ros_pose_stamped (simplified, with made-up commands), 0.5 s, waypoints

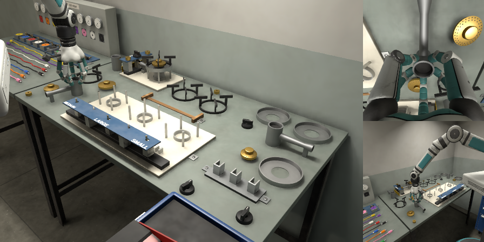R 353 531 55, 0 0 -100, 59 81 0, 41, tips 0 -29 146, 28 -9 146, 17 23 147, -17 23 147, -27 -9 146. Base. Camera 258 -774 589, 35 78 -51, 91 -41 0
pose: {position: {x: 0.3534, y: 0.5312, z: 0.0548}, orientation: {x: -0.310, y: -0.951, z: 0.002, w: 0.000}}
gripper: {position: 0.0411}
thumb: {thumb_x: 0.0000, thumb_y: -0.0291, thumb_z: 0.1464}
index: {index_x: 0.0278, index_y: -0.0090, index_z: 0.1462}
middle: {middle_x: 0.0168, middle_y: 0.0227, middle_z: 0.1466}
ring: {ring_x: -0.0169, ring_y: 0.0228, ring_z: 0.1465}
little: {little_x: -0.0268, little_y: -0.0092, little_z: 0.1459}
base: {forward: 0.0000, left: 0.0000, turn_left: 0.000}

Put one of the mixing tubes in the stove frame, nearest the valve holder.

pose: {position: {x: 0.3634, y: 0.5131, z: 0.1082}, orientation: {x: -0.310, y: -0.951, z: 0.002, w: 0.000}}
gripper: {position: 0.0264}
thumb: {thumb_x: 0.0000, thumb_y: -0.0130, thumb_z: 0.1391}
index: {index_x: 0.0066, index_y: -0.0022, index_z: 0.1353}
middle: {middle_x: 0.0028, middle_y: 0.0032, middle_z: 0.1345}
ring: {ring_x: -0.0026, ring_y: 0.0041, ring_z: 0.1352}
little: {little_x: -0.0074, little_y: -0.0026, little_z: 0.1357}
base: {forward: -0.0001, left: 0.0002, turn_left: 0.000}
